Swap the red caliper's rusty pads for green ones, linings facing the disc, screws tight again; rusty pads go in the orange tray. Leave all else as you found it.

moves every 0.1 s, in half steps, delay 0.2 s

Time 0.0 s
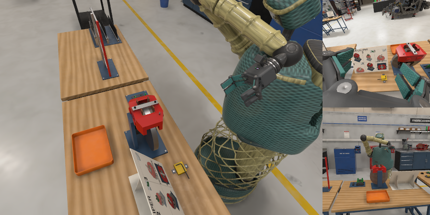C546 R567605368421548461479538590112e547554488

hold
R500498500
R500490500e500492500
R500482500e500482500
R500474500e500472500
R500466500e500464500
R500458500e500458500
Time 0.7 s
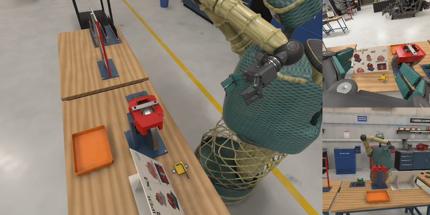C546 R567602368421548461479538590112e547550488

R500450500e500454502
R500446500e502454502
R500450500e502456502
R502456500e502458500
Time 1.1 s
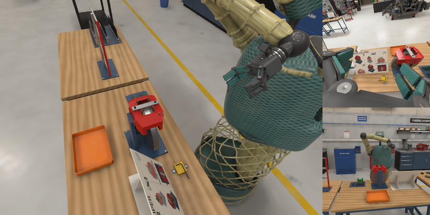C546 R567594368421548461479538590112e547543489

R502460500e500458498
R500458500e500458500
R500458498e500458500
R500460500e500460498
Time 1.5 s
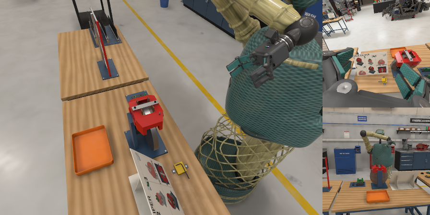C546 R567583368421548461479538590112e548532489

R500460500e500458500
R500460500e500458500
R500456500e500458500
R500458500e500458498
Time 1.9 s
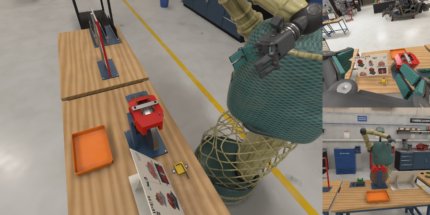C546 R567574368421548461479538590112e548523489

R500458500e500456500
R500456500e500456500
R500454500e500456500
R500456500e500456500
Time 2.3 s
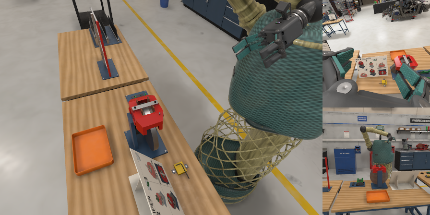C546 R567564368421548461479538590112e547513489

R500456500e500456498
R502456498e500456498
R502458498e502456500
R500462500e500460500
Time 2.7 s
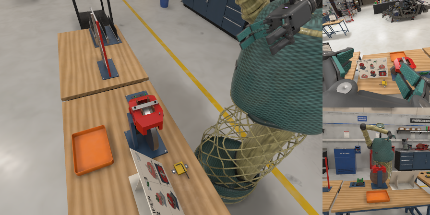C546 R567555368421548461479538590112e547504489

R500458502e500460500
R500456500e500458500
R500458500e500458500
R500460500e500458500
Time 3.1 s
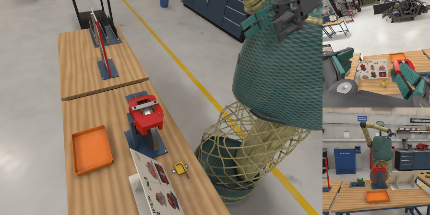C546 R567546368421548461479538590112e548495489

R500464500e500460498
R500472500e497462495
R500480500e497472497
R500490498
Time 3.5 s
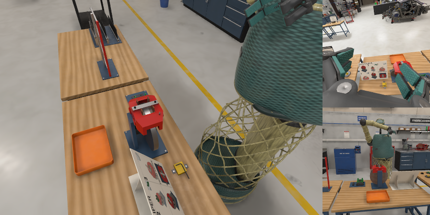C546 R567538368421548461479538590112e547486488

hold
hold
hold
hold
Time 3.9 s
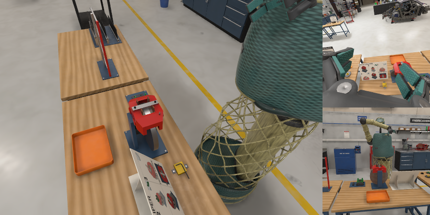C546 R567536368421548461479538590112e547485488

hold
B499500505
B498500513
B497500522
B496500531
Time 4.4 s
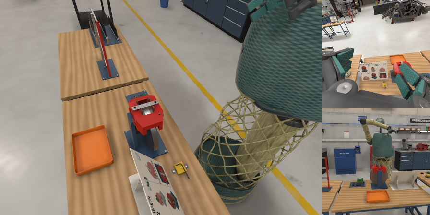C546 R568536367422548460478538590112e547485487

R502500498 B495500540
B494500549
B493500555
R502498498 B492499562
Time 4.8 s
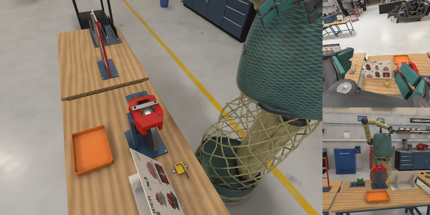C546 R575536360425548454470538587112e544485478

B492499568
B491499572
B490499576
B490499579
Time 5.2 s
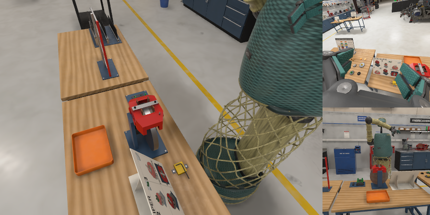C546 R595536346437548439453538579112e540485452

B490499583
R502500500 B489499582
B489499582
B490499581
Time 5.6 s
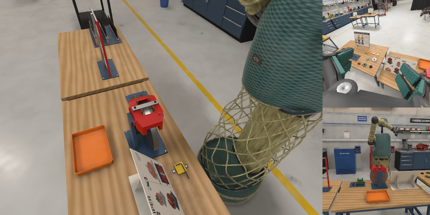C546 R618536337451548427437538568112e541485432

B490499579
B490499576
B491499572
B492499566
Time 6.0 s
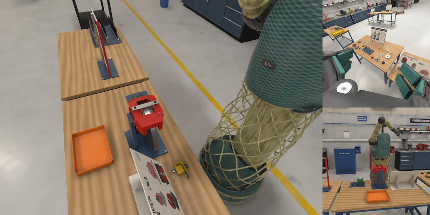C546 R649536332472548417421538549112e551485400

B492499560
R498500500 B493499554
B494499546
B495499537
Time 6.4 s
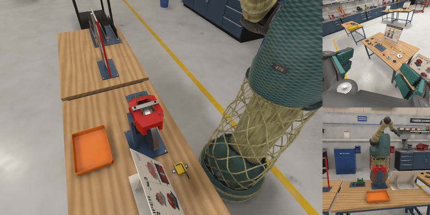C546 R672536334488548413414538533112e562485383

B497500529
R498500500 B498500520
B499500511
hold
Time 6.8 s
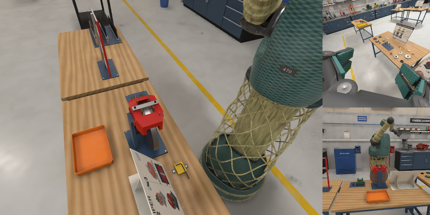C546 R683536336497548412411538523112e568485375

R498498500
hold
hold
hold
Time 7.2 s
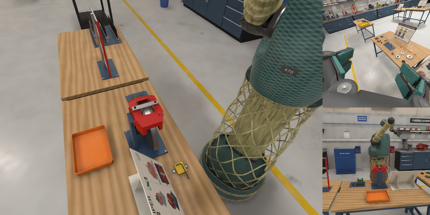C546 R684536337499548412410538522112e568485375

R494510491502498508460
R486524483504498516460
R473544471506496527460
R465560461509492539460
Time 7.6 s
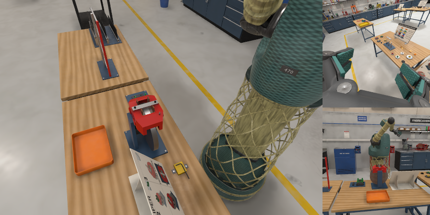C546 R683537335497548413409535522106e568485374

R453578453513488550460
R443590449519486557468
R438598452522484561500
R437598457524484560500
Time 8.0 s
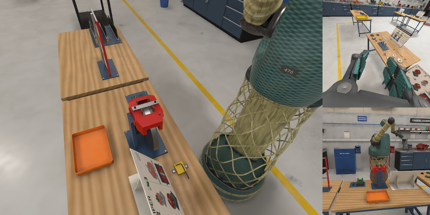C546 R675552326487552416401503517030e568486374

R436602463526482562500
R435602467528480561500
R433602474530478561500
R430604479534478560500
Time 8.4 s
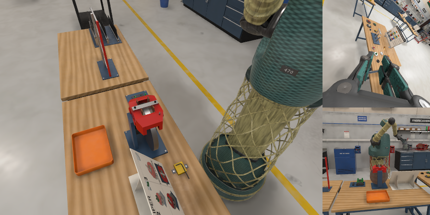C546 R661573317472557423410457501025e571487371

R427604486536478560500
R430602489537476557500
R429602495540476559500
R427602502542474558500
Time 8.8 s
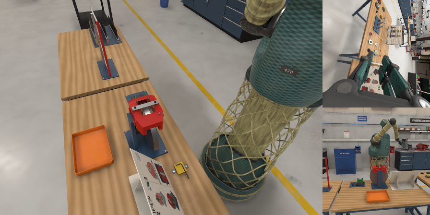C546 R648593312460559430434428477025e576488368

R426600507545474555500e511546459
R426594510545476553500e476576448
R423596515549474553500e444606443
R422596520551472552500e431620448
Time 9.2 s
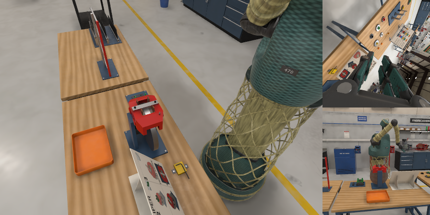C546 R630617312445558440481421442025e581498359

R422596528553472554500e451602458
R421592532555470553500e470586468
R422586538557470553500e470584474
R419584541559472552500e474580477
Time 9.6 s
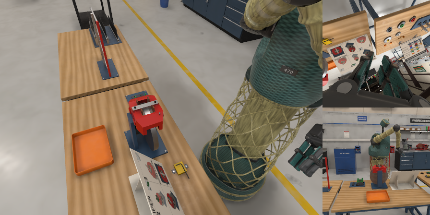C546 R613638316434555448523449417025e571519349

R419580543560472550500e485568479
R420578547562472549500e480572482
R423572550564472549500e482568486
R422568553564474547500e483566489
